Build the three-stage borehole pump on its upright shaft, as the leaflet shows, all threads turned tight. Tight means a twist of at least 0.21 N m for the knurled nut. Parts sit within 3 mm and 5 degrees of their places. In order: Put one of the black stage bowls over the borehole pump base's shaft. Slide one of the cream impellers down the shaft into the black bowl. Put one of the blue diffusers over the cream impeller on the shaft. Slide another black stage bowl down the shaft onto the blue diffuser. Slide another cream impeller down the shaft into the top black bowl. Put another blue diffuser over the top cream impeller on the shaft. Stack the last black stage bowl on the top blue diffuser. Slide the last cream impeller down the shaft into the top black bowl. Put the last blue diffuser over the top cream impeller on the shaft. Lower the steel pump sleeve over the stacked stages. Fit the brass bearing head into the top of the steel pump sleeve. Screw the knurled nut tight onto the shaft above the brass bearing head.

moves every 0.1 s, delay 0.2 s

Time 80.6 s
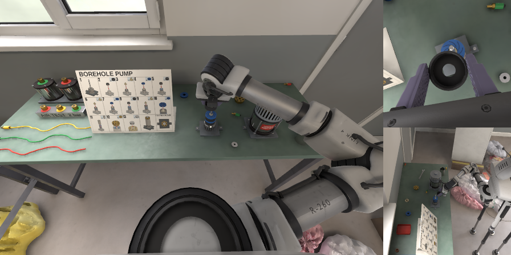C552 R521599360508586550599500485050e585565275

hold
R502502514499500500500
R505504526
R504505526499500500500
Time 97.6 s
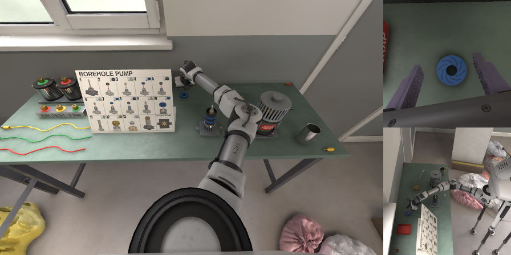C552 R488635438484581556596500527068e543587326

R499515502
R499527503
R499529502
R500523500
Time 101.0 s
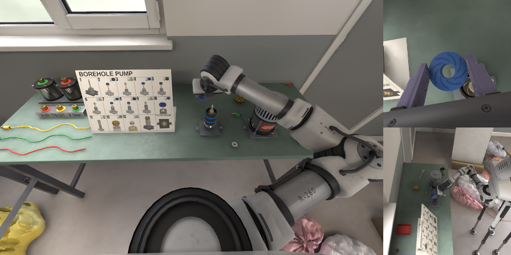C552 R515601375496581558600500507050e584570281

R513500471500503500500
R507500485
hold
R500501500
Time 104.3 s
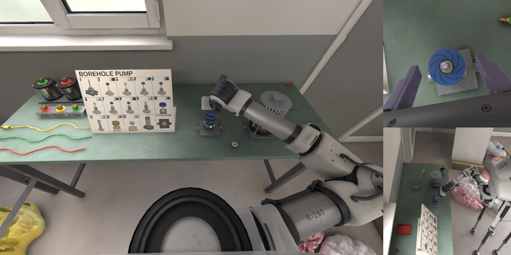C552 R524613367500581559600500500075e587578270

R548494473499511500500
R551498475499511500500
R552500475499511500500
R553500476500512500500
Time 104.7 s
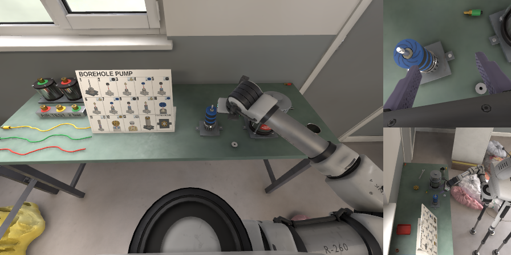C552 R541608356508581558599500486075e590576253

R554501478500512500500
R555501480500512500500
R556502483499513500500
R556502488499513500500
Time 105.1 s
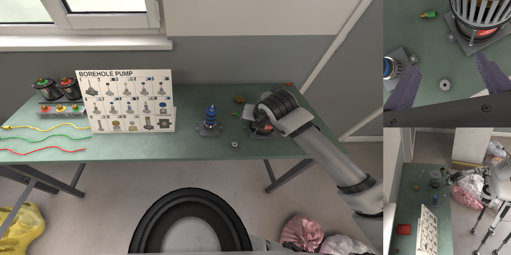C552 R564608345517581555595500470075e589578233

R557503493500513500500
R558504498500512500500
R558504503499512500500
R556505507499512499500
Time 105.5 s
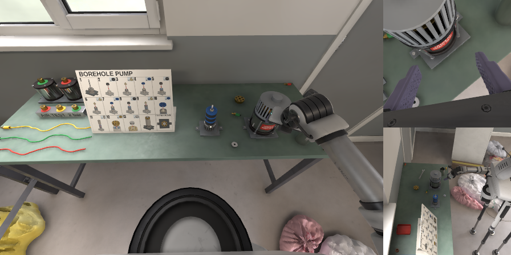C552 R589609341527582551588501452075e587580224

R555505511500512499500
R555505514500512500500
R554505515500512500500
R552505515500512499500
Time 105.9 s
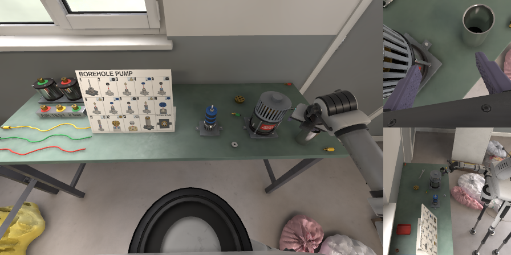C552 R614611344536582545578500437075e588580228

R544504513500510499500
R532503510500507499500
R517501505500504499500
R505500502
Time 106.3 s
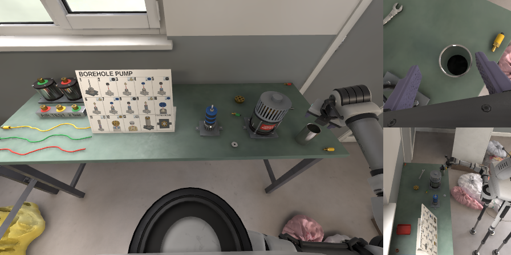C552 R634613350542582538567500426075e590579239

hold
hold
hold
R501512501
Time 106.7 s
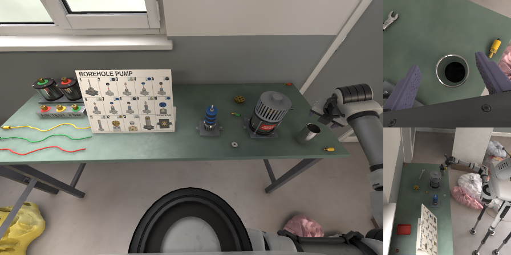C552 R637614350543582537565500424075e590579242

R502525501500500501500
R502533501
R500533500
R500527500
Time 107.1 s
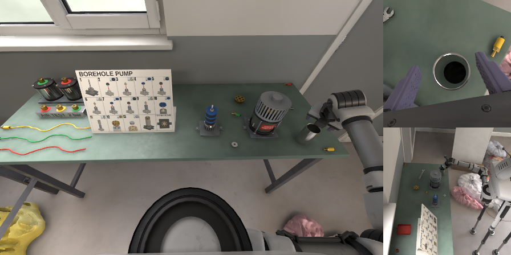C552 R638620351543582537565500424075e590582242

R500519500
R500509500
hold
hold
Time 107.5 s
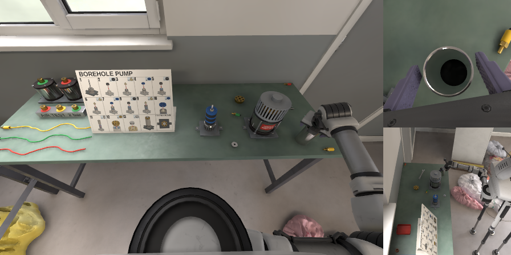C552 R638631351543582537565500424075e589588242

R500500500
hold
R500500500500500500460
R500500500500500500460
R500500500500500500460
R500500500500500500460
R500500500500500500490
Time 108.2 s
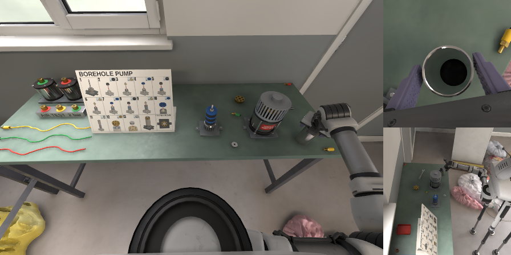C552 R638631351543582537565500424061e589588242

R500500500500500500490
R496493497500500500490
R489480493500499500500
R481467489501498500500
